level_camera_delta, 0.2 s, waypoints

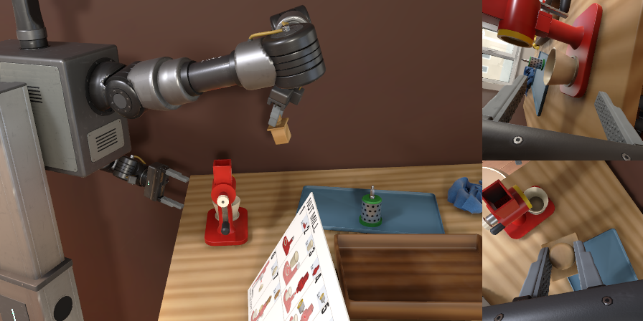R 74 425 1267, -24 89 38, 44 -25 87, 28. L -214 690 1371, 87 24 -42, -26 97 0, 84. Base. Camera 769, -2 40 92, 100 4 0

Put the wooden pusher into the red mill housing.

R433503499488493517492 L500500500 B500500500
